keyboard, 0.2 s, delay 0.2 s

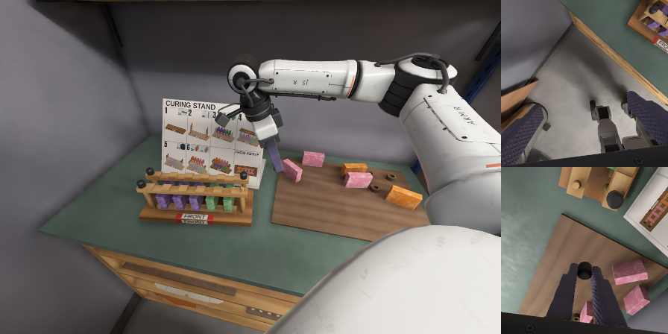R 77 345 424, 34 94 5, -13 0 99, 21. L -415 129 121, 0 100 0, 81 0 59, 128. Base. Head -36 40. Camera 533, 0 64 77, 100 0 0

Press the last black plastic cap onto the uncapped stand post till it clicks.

R> a37 r2 s15 e4 x21
